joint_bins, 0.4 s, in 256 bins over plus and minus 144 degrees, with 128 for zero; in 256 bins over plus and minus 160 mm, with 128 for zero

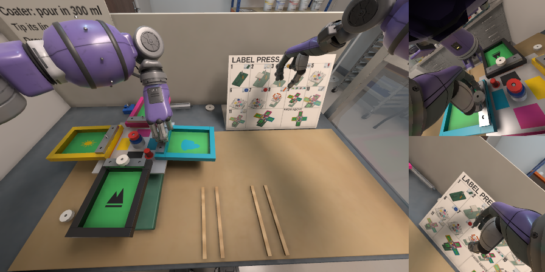R joints 142 59 -110 86 94 -55 14, 618 -304 228, 0 0 -100, 97 25 0, 39, tips 15 20 124, 24 73 125, 6 74 125, -10 40 66. L joints 123 30 -96 81 127 -103 -115, 456 112 154, 0 -1 -100, 98 20 0, 22, tips 14 -30 124, 24 -67 125, 6 -65 124, -10 -43 56. Torso joints 389. Base. Head -2 50. Camera 177 -4 464, 65 -3 -76, -4 -100 0

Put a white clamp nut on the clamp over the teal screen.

128 128 128 128 128 128 128 105 128 128 128 128 128 128 128 128 128 128 128 128 136 120 117 131 124 124 99 21 127 136 130 128 121 130 128 125 129 128 128 128 127 128 128 128 128 128
